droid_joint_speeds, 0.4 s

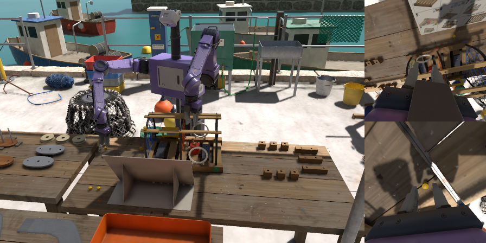R joints 100 46 43 94 80 59 32, 499 -285 45, 0 0 -100, -9 -100 0, 38. L joints 161 10 -9 101 11 -69 10, 488 350 347, 0 0 -100, 0 -100 0, 34. Torso joints 831. Base. Camera 1629 979 1033, -76 -46 -46, -50 86 -2

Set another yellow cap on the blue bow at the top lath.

[-0.10, -0.04, 0.01, -0.07, 0.00, -0.08, 0.03, 0.60, 0.01, 0.00, 0.00, 0.01, 0.00, 0.00, 0.00, 0.64, 0.000, 0.000, 0.000, 0.000]
